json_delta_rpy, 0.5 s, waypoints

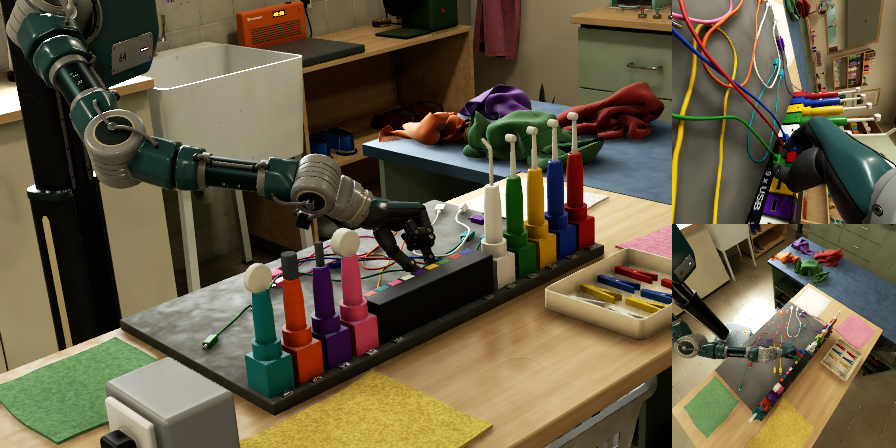R 754 -185 63, 58 -14 -80, 36 93 9, 3, tips 15 34 124, 16 59 125, 7 45 63, -10 43 56, -22 42 51. Base. Camera 1320 -1635 710, -42 84 -34, 91 41 -8

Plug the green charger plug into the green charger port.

{"arm": {"position": {"x": 6.7, "y": -4.6, "z": 0.2}, "grip": 0.00, "thumb": {"thumb_x": 2.7, "thumb_y": 25.9, "thumb_z": -11.0}, "index": {"index_x": 4.5, "index_y": -25.1, "index_z": -11.6}, "middle": {"middle_x": 0.0, "middle_y": 0.1, "middle_z": 0.0}, "ring": {"ring_x": -0.3, "ring_y": -0.6, "ring_z": 0.1}, "little": {"little_x": 0.5, "little_y": -0.5, "little_z": 0.9}}}
